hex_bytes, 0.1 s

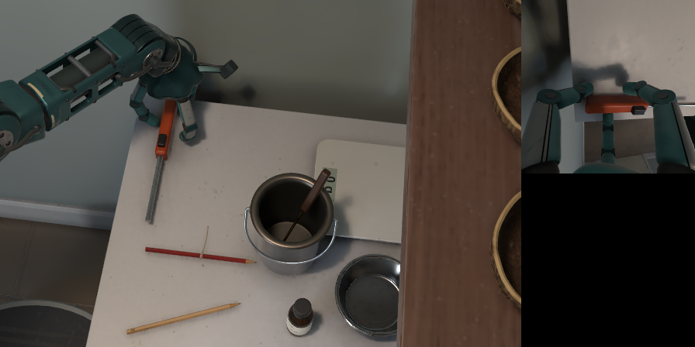R -121 1161 677, 0 99 -17, -50 -15 -85, 52, tips 0 -34 152, 30 17 153, -30 17 152. Camera 1183, 2 90 45, 100 -2 0

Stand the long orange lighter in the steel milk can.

7F6803807800800800AFE80081F8007DF7EF8008187F5801
